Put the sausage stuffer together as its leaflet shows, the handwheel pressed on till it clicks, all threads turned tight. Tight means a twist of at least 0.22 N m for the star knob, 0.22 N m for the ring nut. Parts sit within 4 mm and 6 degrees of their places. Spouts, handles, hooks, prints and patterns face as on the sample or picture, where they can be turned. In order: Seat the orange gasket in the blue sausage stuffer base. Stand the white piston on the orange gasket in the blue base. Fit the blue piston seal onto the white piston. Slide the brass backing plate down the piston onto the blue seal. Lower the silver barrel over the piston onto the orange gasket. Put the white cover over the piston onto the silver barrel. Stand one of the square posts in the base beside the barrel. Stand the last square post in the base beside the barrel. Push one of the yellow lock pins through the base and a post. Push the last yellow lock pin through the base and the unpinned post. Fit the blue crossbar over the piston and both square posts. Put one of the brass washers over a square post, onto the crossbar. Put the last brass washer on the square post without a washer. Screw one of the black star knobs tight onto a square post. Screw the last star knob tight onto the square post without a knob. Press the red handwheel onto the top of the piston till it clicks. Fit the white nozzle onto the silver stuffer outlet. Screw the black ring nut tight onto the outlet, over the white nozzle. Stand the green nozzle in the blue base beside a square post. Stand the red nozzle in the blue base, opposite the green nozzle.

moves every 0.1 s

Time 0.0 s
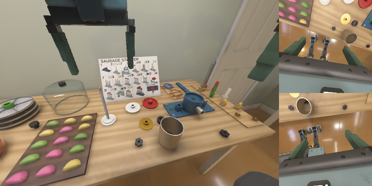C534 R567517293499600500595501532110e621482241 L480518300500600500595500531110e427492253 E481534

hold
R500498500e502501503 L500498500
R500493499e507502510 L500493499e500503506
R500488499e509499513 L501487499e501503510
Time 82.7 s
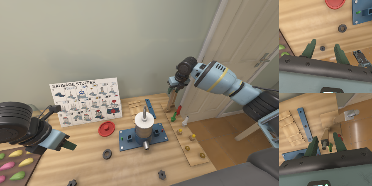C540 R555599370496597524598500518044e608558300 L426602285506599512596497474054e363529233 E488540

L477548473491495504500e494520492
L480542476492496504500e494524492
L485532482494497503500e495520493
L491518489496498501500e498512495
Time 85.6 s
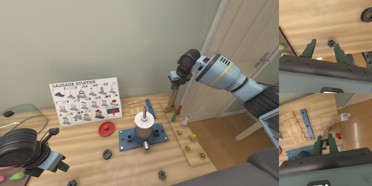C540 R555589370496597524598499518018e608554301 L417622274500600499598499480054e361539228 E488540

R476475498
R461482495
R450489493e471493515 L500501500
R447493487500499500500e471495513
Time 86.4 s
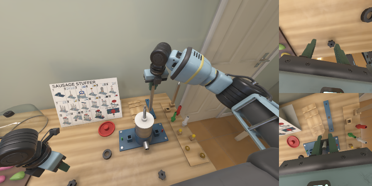C540 R516582356496597524598499519018e586551311 L417622274500600499598499480054e361539229 E488540

R456499465e474502506
R456499465e472494506 L500499500
R456499465e471488506
R456500464500499500500e467490505
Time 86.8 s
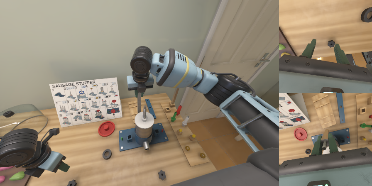C540 R497581340496597524598500519018e574549313 L417622274500600499598499480054e361539229 E488540

R457499464e467485503
R464499461e472487501
R476500458e480487500
R491501456e492487500
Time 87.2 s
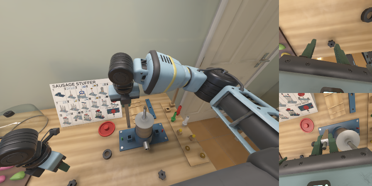C540 R484582323495597525598499520018e562544314 L417622274501600499598499480054e361539229 E488540

R503503459500499500500e500493500
R505506474e502501500
R503509490e501505500
R501507498e501504500
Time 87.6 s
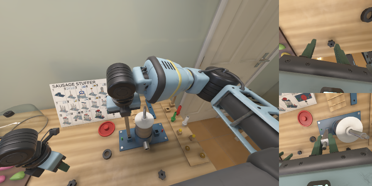C540 R485585313495597525598499521018e562543314 L417622274500600499598499480054e361539229 E488540

hold
hold
hold
R500500501
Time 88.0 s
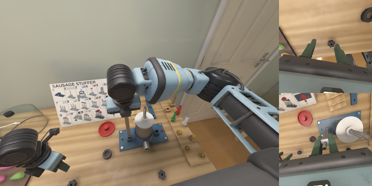C540 R485585313495597525598499521018e563543314 L417622274500600499598499480054e361539229 E488540

R500501501
R500503500
R500504500
R500504500
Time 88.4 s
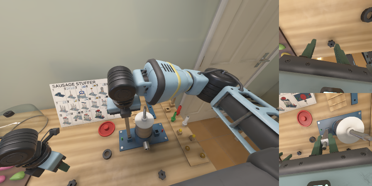C540 R485587313495597525598500521018e563544314 L417622274500600499598499480054e361539229 E488540

R500504500
R500504500
R500504500
R500504500
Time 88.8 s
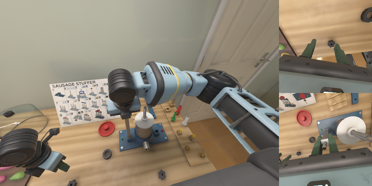C540 R485589313495597524598499521018e563545314 L417622274500600499598499480054e361539229 E488540

R500504500
R500504501500500500500
R500502501
R500500500
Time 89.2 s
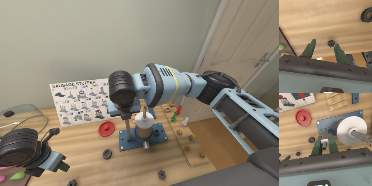C540 R485590314496597524598499521018e563546314 L417622274500600499598499480054e361539229 E488540

hold
hold
R500503500
R500507500
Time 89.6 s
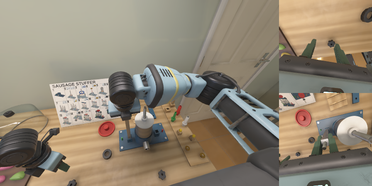C540 R485591314496597524598499521018e563547314 L417622274500600499598499480054e361539229 E488540

R500510500
R500512500
R500511500
R500508500
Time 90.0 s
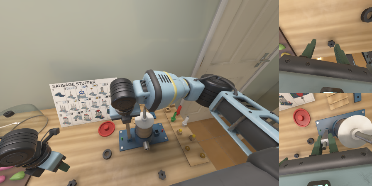C540 R485596313495597524598499521018e563550314 L417622274500600499598499480054e361539229 E488540

R500504500
hold
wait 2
R500500500
R500502500
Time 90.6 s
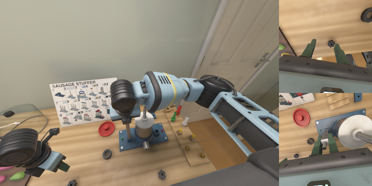C540 R485597314495597524598499521018e563550314 L417622274500600499598499480054e361539229 E488540

R500503500
R500504500
R500504500
R500506500
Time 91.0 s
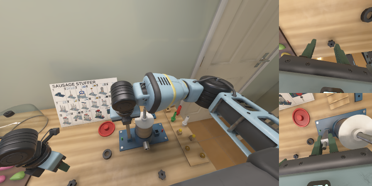C540 R485598314495597524598499521018e563551314 L417622274500600499598499480054e361539229 E488540

R500508500
R500500501
hold
hold
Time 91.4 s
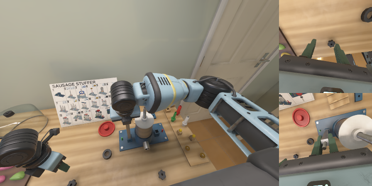C540 R485598314496597524598499521018e563551314 L417622274500600499598499480054e361539229 E488540

hold
hold
R500500500
R500500500500500500516
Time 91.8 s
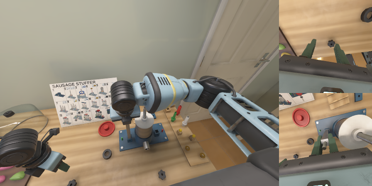C540 R485598314496597524598499521018e563551314 L417622274500600499598499480054e361539229 E488540

hold
hold
hold
hold
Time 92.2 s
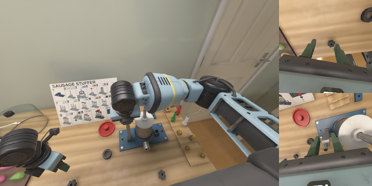C540 R485598314496597524598499521034e563551314 L417622274500600499598499480054e361539229 E488540

hold
hold
hold
R501494498
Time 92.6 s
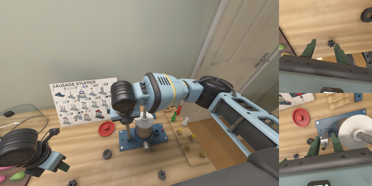C540 R485598314496597524598499521034e563551314 L417622274500600499598499480054e361539229 E488540

R501486496
R502476495
R502470496
R504467504e503476500
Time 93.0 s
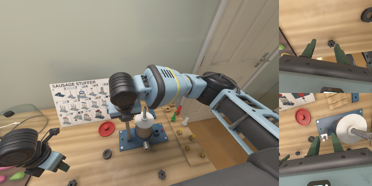C540 R486588312495597524598499521034e563546314 L417622274500600499598499480054e361539229 E488540

R506468514500500500510e508467499
R510467527e513470498
R513468537500501500500
R517472543
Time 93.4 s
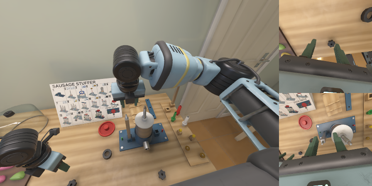C540 R490574323496597524598499520044e568535314 L417622274500600499598499480054e361539229 E488540

R522477544
R528484542
R534490541
R539495540
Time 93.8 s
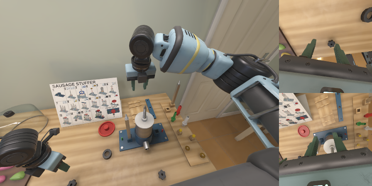C540 R501567341496597524598500520044e577533313 L417622274501600499598499480054e361539229 E488540

R542499539501501500500e529501494
R543500539e525499494
R544500539
R543500539
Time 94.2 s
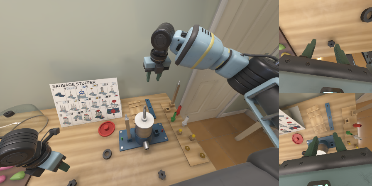C540 R520567358496597524598500520044e588534310 L417622274501600499598499480054e361539229 E488540

R543501539
R543500539
R543500539
R543500539501501500500e502497499
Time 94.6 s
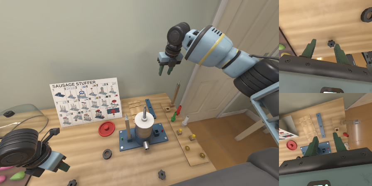C540 R539567376495597524598500520044e592535309 L417623274500600499598499480054e361539229 E488540

R542502536e499496501
R542508527e504501500
R540517517e511508497
R537525504e522513493
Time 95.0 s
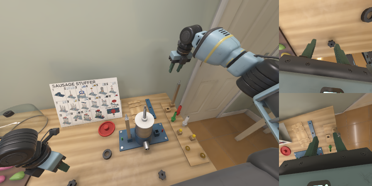C540 R557570388495597524598500519044e595536308 L417622274500600499598499480054e361539229 E488540

R532531493e529516489
R523527491
R514515494
R506508496
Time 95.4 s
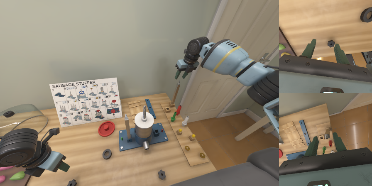C540 R567581385495597525598500519044e604542304 L417622274500600499598499480054e361539229 E488540

R501502499500501500500
hold
hold
R500507500
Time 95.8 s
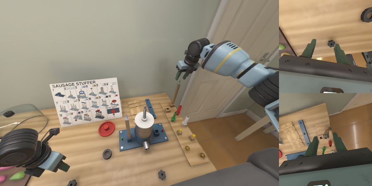C540 R568582385495597525598500518044e605542303 L417622274500600499598499480054e361539229 E488540

R500514500
R500522500
R500525500
R500527500
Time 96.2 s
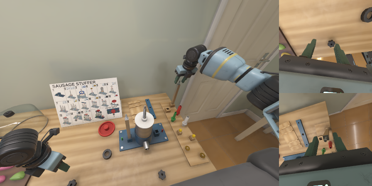C540 R568590385495597525598500518044e606546303 L417622274500600499598499480054e361539229 E488540

R500525500
R500519500
R500512500
R500506500
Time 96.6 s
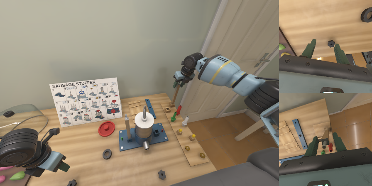C540 R568599385495597525598500518044e606550303 L417622274500600499598499480054e361539229 E488540

hold
hold
hold
R500500500500500500460
R500500500500500500460
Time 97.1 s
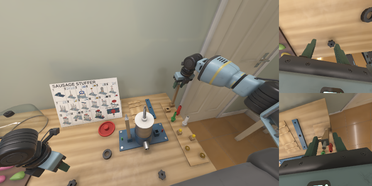C540 R568599385495597525598500518038e606550303 L417622274500600499598499480054e361539229 E488540

R500500500500500500462
hold
hold
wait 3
R500494500
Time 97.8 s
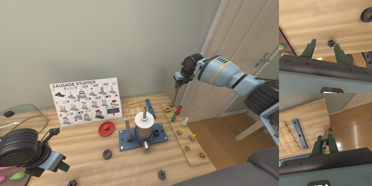C540 R568599385495597525598500518018e606550303 L417622274500600499598499480054e361539229 E488540

R500487500
R500478500e499487502
R498474499
R491472495
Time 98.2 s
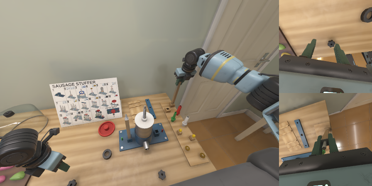C540 R568591385495597525598500518018e606546303 L417622274500600499598499480054e361539229 E488540

R480476490
R466482483500499499500
R454491477
R449494475500499500500e488496507
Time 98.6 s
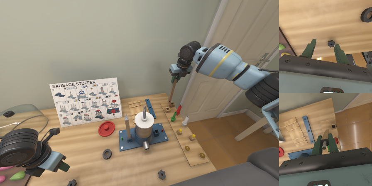C540 R554584378496597525598499519018e603543304 L417622274500600499598499480054e361539229 E488540

R450494476499499501500e484495508
R450494476499498501500e481496509
R453494477e480496509
R464497481
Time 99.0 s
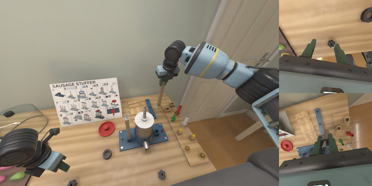C540 R533582367495597524598500521018e596542308 L417623274500600499598499480054e361539229 E488540

R476495488500499500500
R489498494
hold
hold
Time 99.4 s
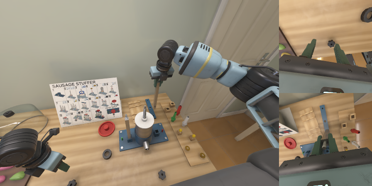C540 R526581364495597524598499521018e592541309 L417622274500600499598499480054e361539229 E488540

hold
R500499500 B499500500
B491500500
B476501499
B461501499
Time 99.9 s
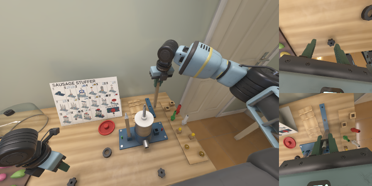C540 R526581363495597523598500521018e593541307 L417622273501600498598499480054e361539227 E488540

B451501499
B448501499
B454502498
B465501499
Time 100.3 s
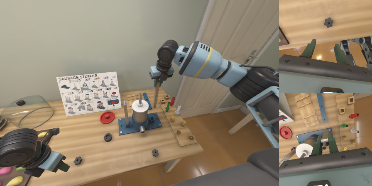C540 R526580364495597524598500521018e592541310 L417622274500600499598500480054e360540230 E488540

B482500499
hold
hold
hold
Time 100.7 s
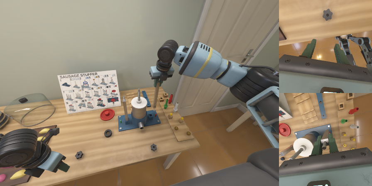C540 R526581364495597524598500521018e592541309 L417622274500600499598499480054e361539228 E488540

hold
hold
hold
hold
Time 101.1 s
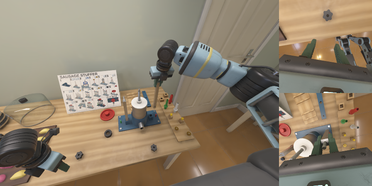C540 R526581364495597524598499521018e592541309 L417622274500600499598499480054e361539229 E488540

hold
hold
R499499497
R493500486
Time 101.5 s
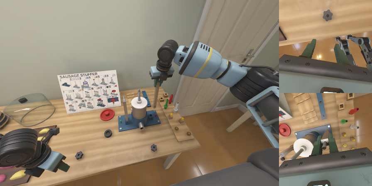C540 R526581363495597524598500521018e592541309 L417622274500600499598499480054e361539229 E488540

R487502475501500501500
R485504472
R487506476
R492508486500500500500
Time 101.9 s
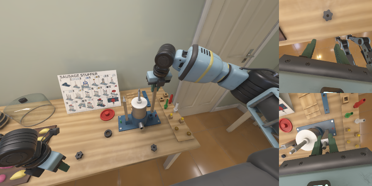C540 R521582353495597525598500521018e593543309 L417622274500600499598499480054e361539229 E488540

R497509496
R500505500
hold
hold
R500500500
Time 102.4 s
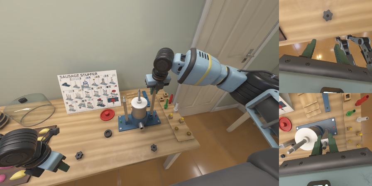C540 R520585352495597525598500521018e593544309 L417622274500600499598499480054e361539229 E488540

R500501500
R500503500
R500504500
R500504500
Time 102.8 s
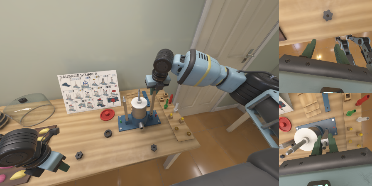C540 R520586352495597525598500521018e593545309 L417622274500600499598499480054e361539229 E488540

R500504500
R500504500
R500504500
R500504500
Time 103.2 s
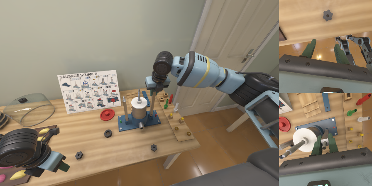C540 R520588352495597525598500521018e594546309 L417622274500600499598499480054e361539229 E488540

R500504499
R500504500
hold
hold
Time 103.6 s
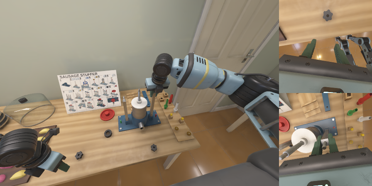C540 R520590352495597525598500521018e594547309 L417622274500600499598499480054e361539229 E488540

hold
R499503500
R499506500
R500510500
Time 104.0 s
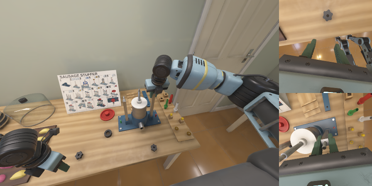C540 R520592352495597525598500521018e593547309 L417622274500600499598499480054e361539229 E488540

R500512499e502502499
R500511500
R500507500
R500504500
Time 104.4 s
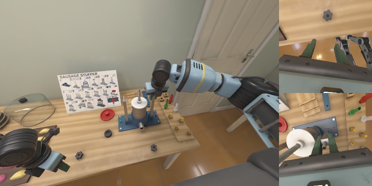C540 R520597352495597525598500521018e594549309 L417622274500600499598499480054e361539229 E488540

hold
R500500500
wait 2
R500501500
R500503500
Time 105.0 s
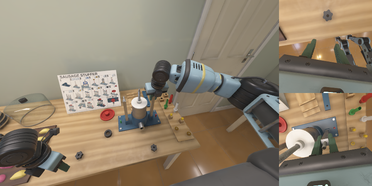C540 R520597352495597525598500521018e594549309 L417622274500600499598499480054e361539229 E488540

R500504500
R500504499
R500505499
R500507500
